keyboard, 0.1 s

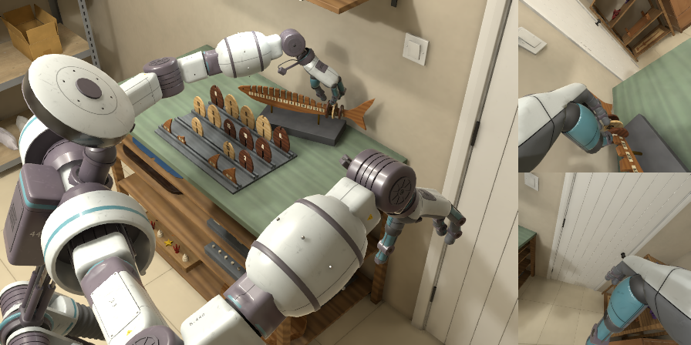R 270 844 762, 0 100 0, 91 0 41, 119, tips 21 -14 152, 30 130 154, 6 130 155. L 214 1190 1776, 18 95 24, -88 4 47, 14, tips 22 -40 153, 30 -74 154, 5 -74 154. Base. Camera 1360, -2 65 76, 100 3 0

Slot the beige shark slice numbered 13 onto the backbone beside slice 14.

L> a2 r5 s2 z17
